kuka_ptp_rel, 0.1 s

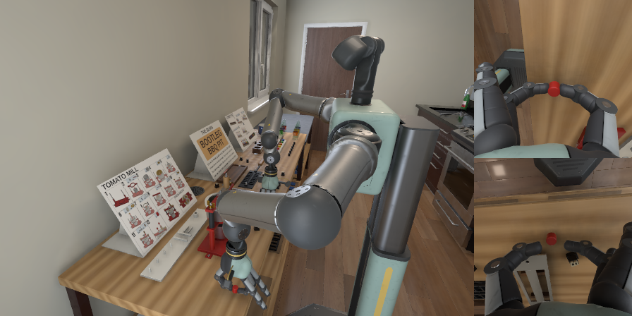R joints 100 28 -127 127 -59 -11 93, 364 -138 24, 0 0 -100, -1 100 0, 32, tips 0 -26 129, 23 102 129, 0 24 131, -23 96 135. L joints 94 80 -121 124 -67 -14 -49, 350 392 13, 1 0 -100, 100 0 1, 12, tips 0 17 128, 23 -93 138, 0 -12 130, -23 -93 137. Torso joints 811. Base. Camera 156 950 676, 30 -88 -36, -95 -33 1

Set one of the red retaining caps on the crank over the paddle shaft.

R: GRIP(32.6)
L: PTP_REL {A1 1.89, A2 0.37, A3 1.90, A4 1.45, A5 -3.52, A6 1.91, A7 1.71}
L: GRIP(0.0)
L: SET_index({index_x 0.0, index_y 1.8, index_z 0.6})
